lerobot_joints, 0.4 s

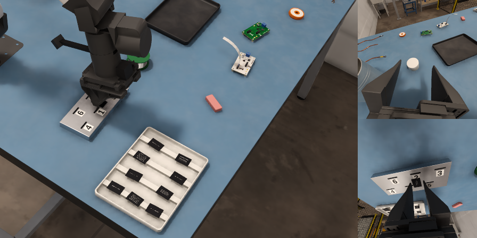R joints 8 1 124 40 92 7, 337 -259 28, 26 1 -97, -2 100 0, 28. L joints -59 -37 164 29 29 97, 280 335 107, 85 -29 -45, -44 -85 -29, 75. Camera 743 -930 919, -20 61 -76, 87 47 15
{"right_j1.pos": 8.4, "right_j2.pos": 1.1, "right_j3.pos": 124.4, "right_j4.pos": 39.6, "right_j5.pos": 91.8, "right_j6.pos": 6.8, "right_grip.pos": 37, "left_j1.pos": -58.8, "left_j2.pos": -36.8, "left_j3.pos": 164.5, "left_j4.pos": 29.3, "left_j5.pos": 29.0, "left_j6.pos": 97.3, "left_grip.pos": 100}

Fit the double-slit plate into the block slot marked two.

{"right_j1.pos": 8.3, "right_j2.pos": 1.1, "right_j3.pos": 124.4, "right_j4.pos": 39.5, "right_j5.pos": 91.9, "right_j6.pos": 7.0, "right_grip.pos": 34, "left_j1.pos": -58.8, "left_j2.pos": -36.8, "left_j3.pos": 164.5, "left_j4.pos": 29.3, "left_j5.pos": 29.0, "left_j6.pos": 97.3, "left_grip.pos": 100}
